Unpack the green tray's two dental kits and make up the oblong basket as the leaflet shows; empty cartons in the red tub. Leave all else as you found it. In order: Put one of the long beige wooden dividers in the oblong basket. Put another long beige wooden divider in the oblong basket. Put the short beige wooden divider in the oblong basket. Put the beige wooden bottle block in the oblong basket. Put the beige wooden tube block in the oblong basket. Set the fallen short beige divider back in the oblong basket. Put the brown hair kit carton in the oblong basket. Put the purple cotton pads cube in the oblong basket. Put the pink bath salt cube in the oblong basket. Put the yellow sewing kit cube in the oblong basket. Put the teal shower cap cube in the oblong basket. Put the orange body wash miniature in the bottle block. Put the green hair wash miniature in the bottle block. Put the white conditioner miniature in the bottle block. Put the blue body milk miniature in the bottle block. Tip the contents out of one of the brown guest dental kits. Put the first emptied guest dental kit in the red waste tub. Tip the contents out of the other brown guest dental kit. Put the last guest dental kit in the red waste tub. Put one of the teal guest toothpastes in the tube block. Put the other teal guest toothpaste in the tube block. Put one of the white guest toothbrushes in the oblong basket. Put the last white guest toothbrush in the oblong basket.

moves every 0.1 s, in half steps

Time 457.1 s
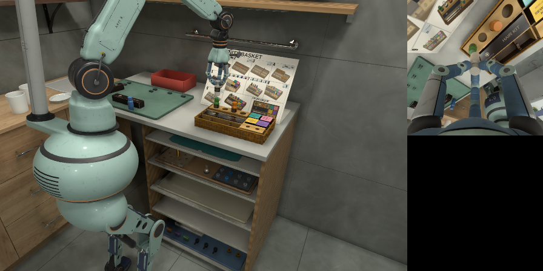C530 R519598540500600502469501405016t500483646i514508646m487508647e452495498

R561554485500542498500
R533556493498524498500
R519542495498514498500
R510522498500506498500
hold
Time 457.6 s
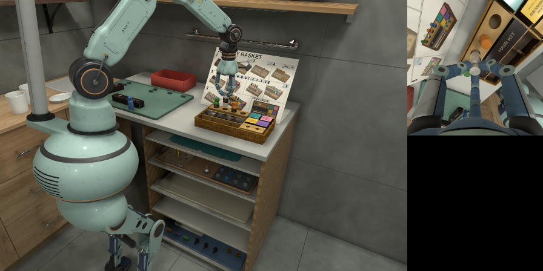C530 R527609538501600501452501412016t500483646i514508646m487508647e461502500

hold
R498500502
hold
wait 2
R500502500
R500508500
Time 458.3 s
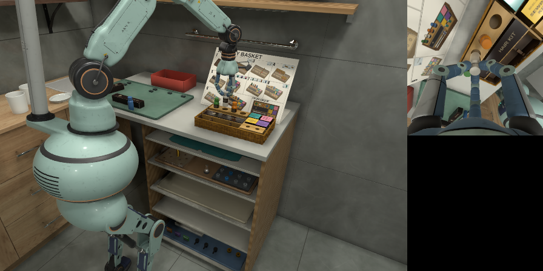C530 R527609538501600501453502412016t500483646i514508646m487508647e461502500

R500512500
R500512500t500505497i494497497m507496496
R500510500
R500510500
R500510500
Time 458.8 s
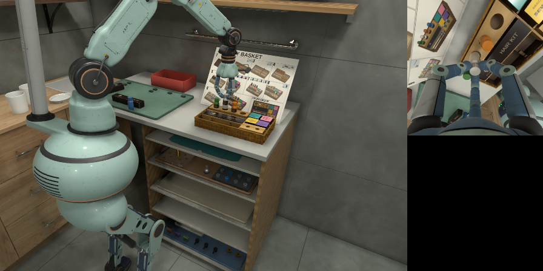C530 R527612538501600501453501412016t500483646i514508646m487508646e462503501

R500510500
R500508500
R498508500
R498508500
R500508500
